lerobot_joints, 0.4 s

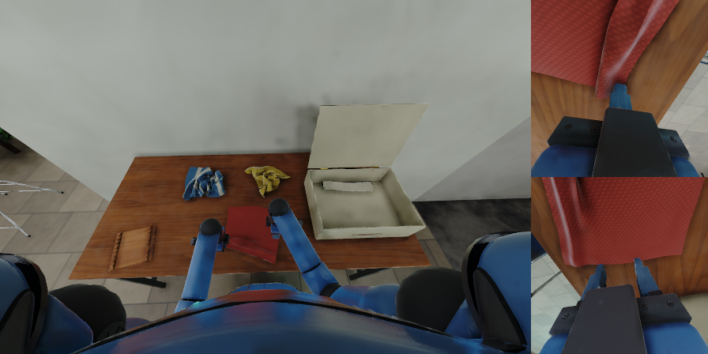R joints -26 -1 104 0 -103 -59, 393 -64 67, 0 0 -100, 100 -9 0, 52. L joints -6 -14 107 0 -93 -84, 348 188 16, 0 0 -100, -100 0 0, 0. Torso joints 756. Base. Camera 103 -3 873, 60 -2 -80, -4 -100 0
{"right_j1.pos": -25.9, "right_j2.pos": -1.0, "right_j3.pos": 103.6, "right_j4.pos": 0.0, "right_j5.pos": -102.7, "right_j6.pos": -59.2, "right_grip.pos": 56, "left_j1.pos": -5.8, "left_j2.pos": -13.7, "left_j3.pos": 106.8, "left_j4.pos": 0.1, "left_j5.pos": -93.0, "left_j6.pos": -84.3, "left_grip.pos": 0, "t1.pos": 755.9, "forward.pos": 0.0, "left.pos": 0.0, "turn_left.pos": 0.0}

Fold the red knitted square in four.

{"right_j1.pos": -25.9, "right_j2.pos": -1.0, "right_j3.pos": 103.7, "right_j4.pos": 0.0, "right_j5.pos": -102.8, "right_j6.pos": -59.2, "right_grip.pos": 56, "left_j1.pos": -5.9, "left_j2.pos": -15.2, "left_j3.pos": 107.9, "left_j4.pos": 0.1, "left_j5.pos": -92.6, "left_j6.pos": -84.2, "left_grip.pos": 0, "t1.pos": 755.8, "forward.pos": 0.0, "left.pos": -0.2, "turn_left.pos": 0.0}
